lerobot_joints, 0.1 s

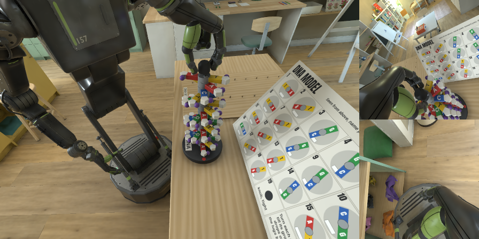R joints -34 18 -16 75 69 -20 39, 121 -145 545, 10 87 -48, 43 -47 -77, 96, tips 15 -12 123, 21 106 124, 4 106 125, -13 107 122, -28 104 102. L joints 121 8 -113 86 98 -104 138, 492 76 1123, 1 -1 -100, -34 -94 0, 30, tips 15 -25 124, 24 -69 125, 6 -69 126, -10 -40 66, -21 -39 59. Torso joints 462. Base. Camera 713 -195 1307, -54 45 -71, 69 71 -8
{"right_j1.pos": -34.0, "right_j2.pos": 17.9, "right_j3.pos": -16.4, "right_j4.pos": 74.9, "right_j5.pos": 69.1, "right_j6.pos": -19.6, "right_j7.pos": 39.1, "right_grip.pos": 100, "right_thumb_x.pos": 15.0, "right_thumb_y.pos": -12.1, "right_thumb_z.pos": 123.1, "right_index_x.pos": 21.1, "right_index_y.pos": 105.7, "right_index_z.pos": 124.2, "right_middle_x.pos": 4.0, "right_middle_y.pos": 106.3, "right_middle_z.pos": 125.3, "right_ring_x.pos": -12.5, "right_ring_y.pos": 106.7, "right_ring_z.pos": 121.6, "right_little_x.pos": -28.1, "right_little_y.pos": 104.4, "right_little_z.pos": 102.2, "left_j1.pos": 120.8, "left_j2.pos": 8.1, "left_j3.pos": -112.6, "left_j4.pos": 86.3, "left_j5.pos": 97.6, "left_j6.pos": -104.1, "left_j7.pos": 138.1, "left_grip.pos": 31, "left_thumb_x.pos": 15.2, "left_thumb_y.pos": -24.6, "left_thumb_z.pos": 124.0, "left_index_x.pos": 24.0, "left_index_y.pos": -69.2, "left_index_z.pos": 125.2, "left_middle_x.pos": 5.9, "left_middle_y.pos": -69.2, "left_middle_z.pos": 125.8, "left_ring_x.pos": -9.7, "left_ring_y.pos": -40.3, "left_ring_z.pos": 65.8, "left_little_x.pos": -21.0, "left_little_y.pos": -39.3, "left_little_z.pos": 59.4, "t1.pos": 461.7, "forward.pos": 0.0, "left.pos": 0.0, "turn_left.pos": 0.0}

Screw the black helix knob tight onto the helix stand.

{"right_j1.pos": -34.0, "right_j2.pos": 17.9, "right_j3.pos": -16.3, "right_j4.pos": 74.9, "right_j5.pos": 69.0, "right_j6.pos": -19.6, "right_j7.pos": 39.1, "right_grip.pos": 100, "right_thumb_x.pos": 14.9, "right_thumb_y.pos": -12.0, "right_thumb_z.pos": 123.1, "right_index_x.pos": 21.1, "right_index_y.pos": 105.6, "right_index_z.pos": 124.2, "right_middle_x.pos": 3.9, "right_middle_y.pos": 106.3, "right_middle_z.pos": 125.3, "right_ring_x.pos": -12.6, "right_ring_y.pos": 106.7, "right_ring_z.pos": 121.6, "right_little_x.pos": -28.2, "right_little_y.pos": 104.3, "right_little_z.pos": 102.2, "left_j1.pos": 120.0, "left_j2.pos": 1.7, "left_j3.pos": -117.7, "left_j4.pos": 72.4, "left_j5.pos": 110.9, "left_j6.pos": -109.8, "left_j7.pos": 152.2, "left_grip.pos": 24, "left_thumb_x.pos": 15.2, "left_thumb_y.pos": -28.6, "left_thumb_z.pos": 124.0, "left_index_x.pos": 24.0, "left_index_y.pos": -64.2, "left_index_z.pos": 125.2, "left_middle_x.pos": 5.9, "left_middle_y.pos": -64.2, "left_middle_z.pos": 124.8, "left_ring_x.pos": -9.8, "left_ring_y.pos": -40.2, "left_ring_z.pos": 65.3, "left_little_x.pos": -20.7, "left_little_y.pos": -39.3, "left_little_z.pos": 59.4, "t1.pos": 461.7, "forward.pos": 0.1, "left.pos": -0.1, "turn_left.pos": 0.0}
